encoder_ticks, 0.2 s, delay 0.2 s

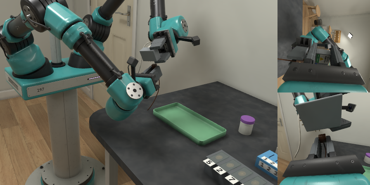R joints -6 65 70 85 95 36, 660 64 179, -21 92 33, 96 14 22, 17. L joints -5 35 114 -77 -43 98, 687 48 254, 44 -86 -28, -14 -37 92, 39. Camera 1279 -539 478, -69 60 -40, 64 77 4
1982,2787,2843,3019,3123,2457,17,1993,2451,3351,1167,1555,3163,39

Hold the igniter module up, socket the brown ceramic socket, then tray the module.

1991,2772,2860,3013,3129,2455,0,1993,2451,3350,1167,1555,3164,1
